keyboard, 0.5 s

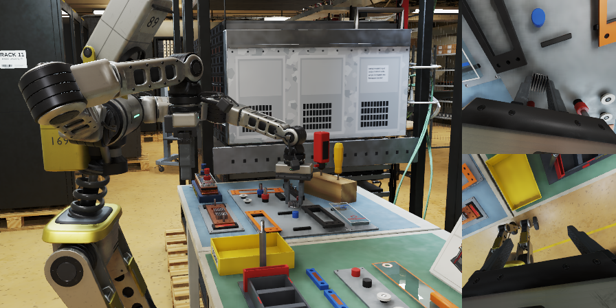R -95 194 941, 0 100 0, 2 0 -100, 110. L 194 401 1397, 0 100 0, -94 0 33, 31. Base. Camera 424, 0 17 98, 100 2 0

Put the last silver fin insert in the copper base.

L> a18 r27 s2 q2 x30
